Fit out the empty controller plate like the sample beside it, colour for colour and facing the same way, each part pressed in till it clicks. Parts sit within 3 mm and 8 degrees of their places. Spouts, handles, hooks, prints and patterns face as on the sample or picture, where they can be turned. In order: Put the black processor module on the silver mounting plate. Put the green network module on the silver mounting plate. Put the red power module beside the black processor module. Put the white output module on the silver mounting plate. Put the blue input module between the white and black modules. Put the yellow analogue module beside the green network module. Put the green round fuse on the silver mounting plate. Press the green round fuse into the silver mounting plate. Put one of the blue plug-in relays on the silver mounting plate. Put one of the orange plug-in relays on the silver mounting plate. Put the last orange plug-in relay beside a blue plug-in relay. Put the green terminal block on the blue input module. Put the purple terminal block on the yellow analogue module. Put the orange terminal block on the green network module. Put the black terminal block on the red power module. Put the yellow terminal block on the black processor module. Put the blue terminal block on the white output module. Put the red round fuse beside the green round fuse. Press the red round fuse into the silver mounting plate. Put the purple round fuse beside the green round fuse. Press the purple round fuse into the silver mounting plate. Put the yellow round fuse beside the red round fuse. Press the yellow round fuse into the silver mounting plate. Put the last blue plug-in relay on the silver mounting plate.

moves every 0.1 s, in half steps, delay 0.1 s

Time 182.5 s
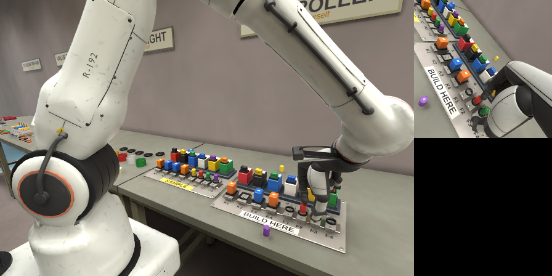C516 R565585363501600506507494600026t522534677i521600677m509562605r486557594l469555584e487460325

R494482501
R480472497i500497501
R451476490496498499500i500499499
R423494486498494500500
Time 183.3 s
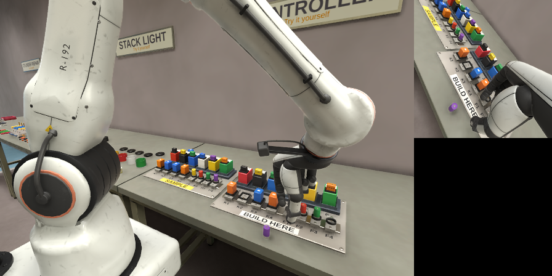C516 R544585359501600500502500600026t521534677i521599678m509562605r486557594l469555584e469453325

R459522492
R474514496
R488506497
hold
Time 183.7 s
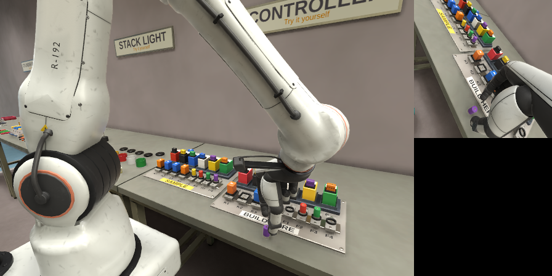C516 R536589357501600500501500600026t521534677i521599678m509562605r486557594l469555584e467453324

R498500500
hold
R498502500t500503500i500498500
R500510502t500505500i500496500
R500516502i500496500
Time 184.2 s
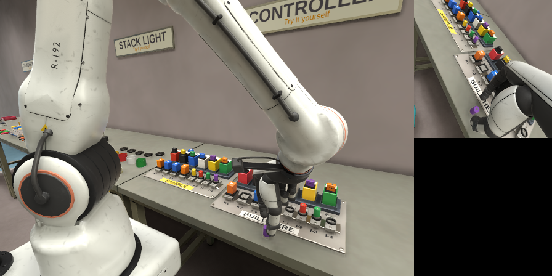C516 R536590357500600500500500600023t522535677i521598678m509562605r486557594l469555584e467453324

R500520502t500504500i500495500
R500520500t500504500i500495500
R498518500t500504500i500495500
R498514500t500504500i500495500
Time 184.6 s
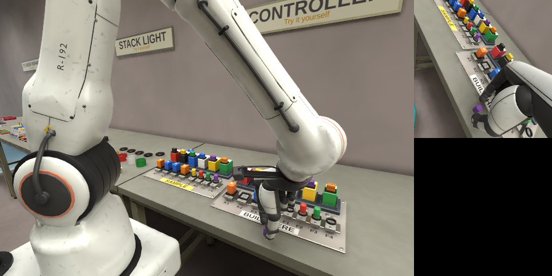C516 R536594357500600500500500600014t522542677i522591678m509562605r486557594l469555584e472454324

R500508500t499504500i500495500
R500504500t499504500i500495500
Rt500504500i501495500
Rt500504500i500495500
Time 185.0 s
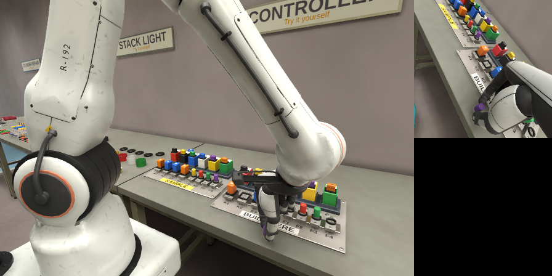C516 R536596357500600500500500600007t521546677i522586678m509562605r486557594l469555584e473454324

Rt500504500i500495500
Rt500501500i500499500
Rt501506498i501494498m500500499r500500499l501500499
Rt501512496i502488495m500499495r500500496l501501496
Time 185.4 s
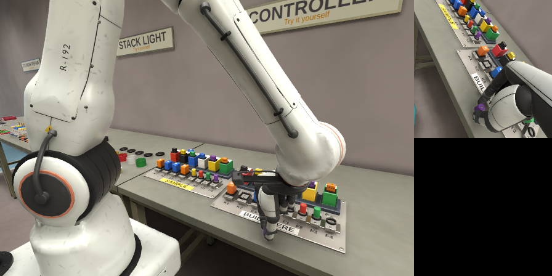C516 R536596357500600500500500600003t521548677i522583678m509562605r486557594l470555584e473454324

Rt502516495i503484494
R502496500m500500495r500500496l501501496
R512480503t502516495m500500495r500500496l501501497
R528464505r500500496l501501497
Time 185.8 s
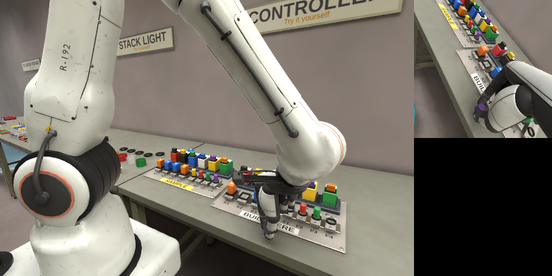C516 R536595357500600500500500600001t521549676i523581678m509562599r486557589l470557579e473454324

R558454506502502500500m500500496r500501496l500501497
R586452510502504500500m500500496r500501496l500501497
R600454512502504500500
R598460513500504500500m500500496r499501496l500501497
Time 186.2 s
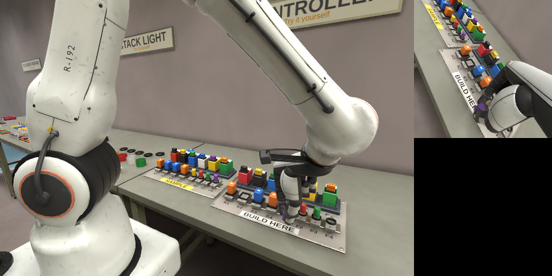C516 R553584359500600501502499600001t521550676i523581678m509562593r486558583l470558575e478456325

R602468512500504500500
R602480512502504499500m500501497r500502497l500501498
R584508510502504499500
R558532508
